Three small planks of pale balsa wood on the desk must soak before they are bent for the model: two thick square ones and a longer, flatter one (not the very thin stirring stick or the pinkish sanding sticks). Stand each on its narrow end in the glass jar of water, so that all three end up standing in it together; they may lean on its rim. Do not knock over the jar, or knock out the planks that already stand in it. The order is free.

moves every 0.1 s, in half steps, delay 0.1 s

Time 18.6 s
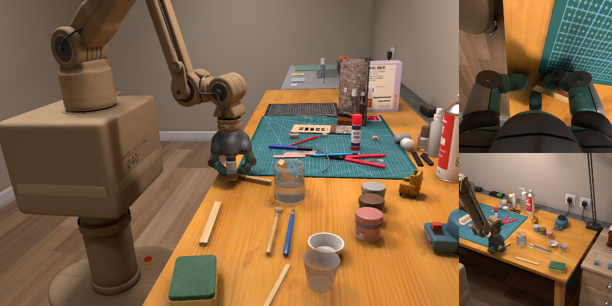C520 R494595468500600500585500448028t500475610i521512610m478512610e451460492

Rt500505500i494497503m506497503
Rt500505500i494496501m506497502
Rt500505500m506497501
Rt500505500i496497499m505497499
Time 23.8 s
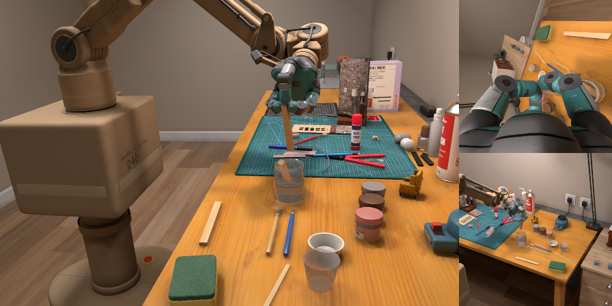C520 R524543431460544420521590539007t500493606i515508613m485509613e461466504

R511508494
R505504496
hold
hold
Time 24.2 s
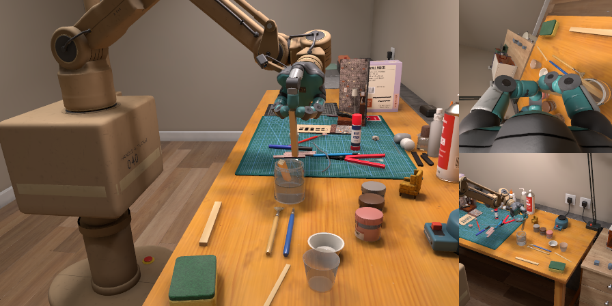C520 R527545429463542417517591539007t500493606i515508613m485509613e462468503

hold
R500500500501500502500
hold
hold
hold
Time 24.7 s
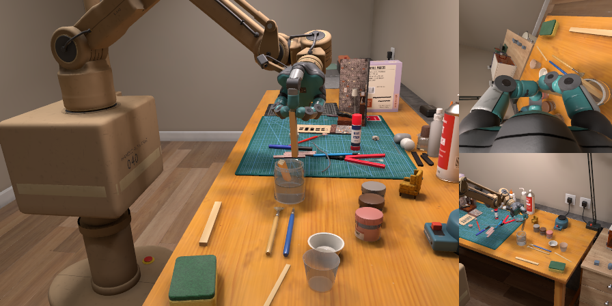C520 R527545429462542418516591539007t500493606i515508613m485509613e462469503

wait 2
R498512501
R498526501500498500500
R501536502
R500542503
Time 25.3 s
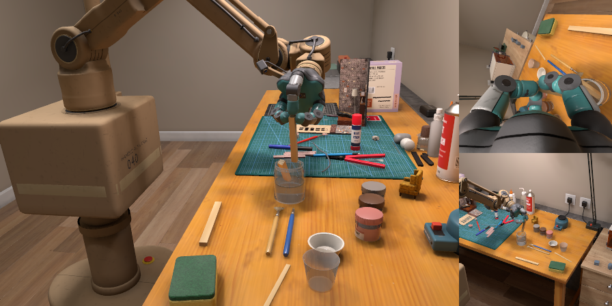C520 R527549429463542417516591539007t500493606i515508613m485509613e463470503

R501544504
R501544504
R501540504
R501536504
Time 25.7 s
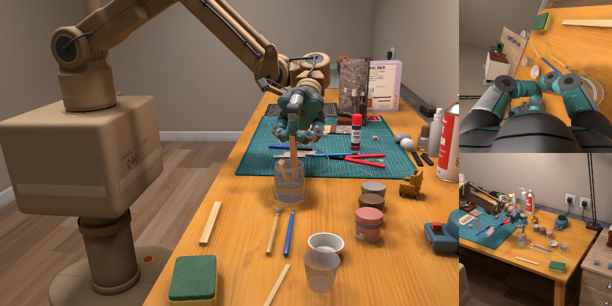C520 R527559430463542417516591539007t500493606i515508613m485509613e466476502

R500528503
R500518503
R500508500
R500502500
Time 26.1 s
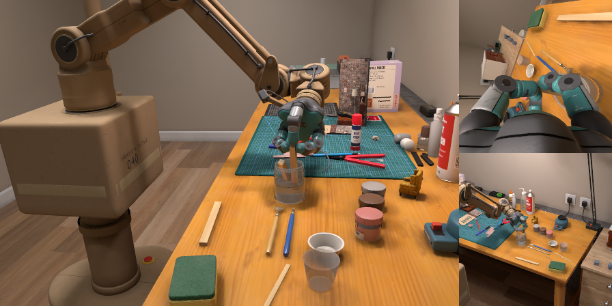C520 R527564431463542417516591539007t500493606i515508613m485509613e468481502

hold
hold
hold
hold
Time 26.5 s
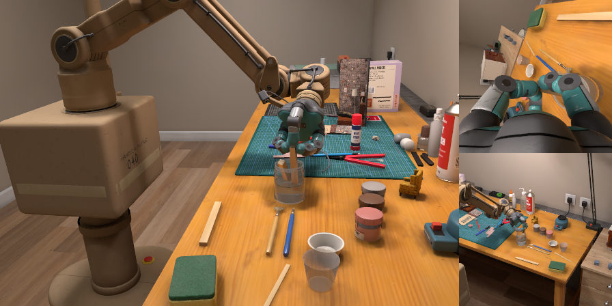C520 R527565431463542417516591539007t500493606i515508613m485509613e468481502

hold
Rt500498501i495497495m506497495
Rt500492503i499500496m501499496
Rt500488503i505503498m496502497
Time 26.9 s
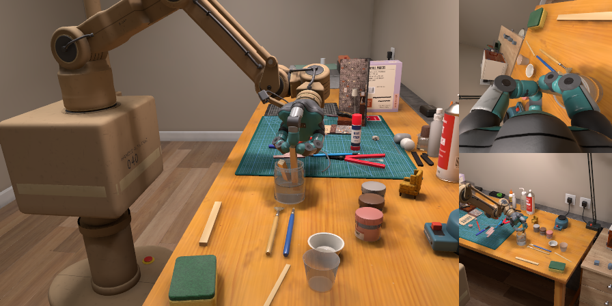C520 R527564431463542417516591539007t500492606i515508613m485509613e468481502

Rt500488502i506504498m494503498
Rt500490502i506503498m495503498
Ri503502499
hold
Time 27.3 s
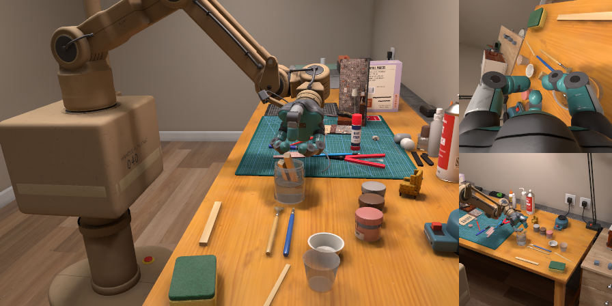C520 R527564431463542417516591539023t500479609i520511610m481511610e468481502

hold
hold
hold
R498484501503500500500t500496499i503502500m498501500
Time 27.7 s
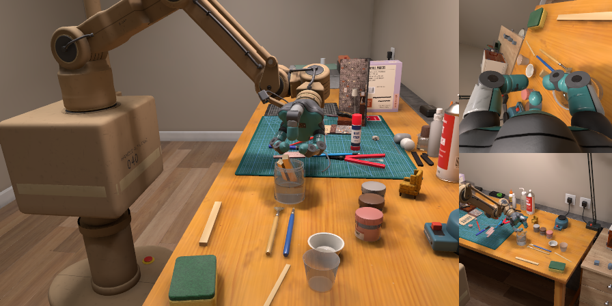C520 R527564431463542417516591539026t500477610i520512609m479512609e468481502

R496468501506500498500m497502500
R484458492515498496500t500497500
R467456481525494493500
R447472463535492490500
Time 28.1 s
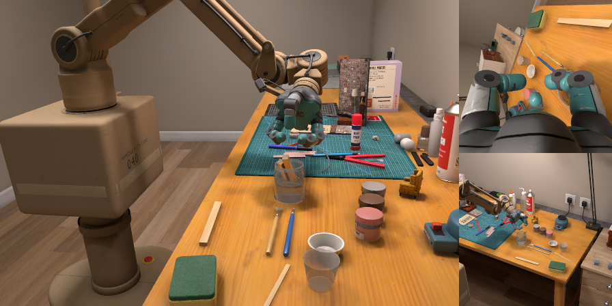C520 R525558430465550421517587547032t500474609i523513609m477513609e465474502

R430496448543490486500
R424516440544490485500
R424526440544490485500
R425534442546490487500
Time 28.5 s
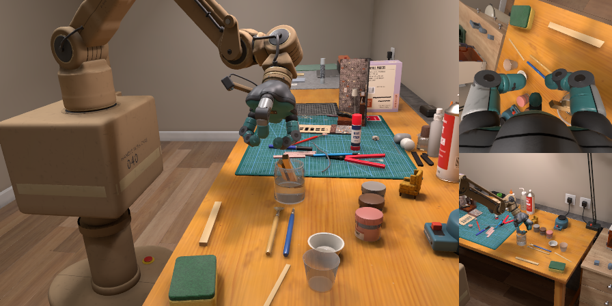C520 R510558418476575439520565573033t500473610i523513610m476514609e451459495

R428540442546490487500
R432544444544492485500
R436544449543492486500
R443542454540492489500
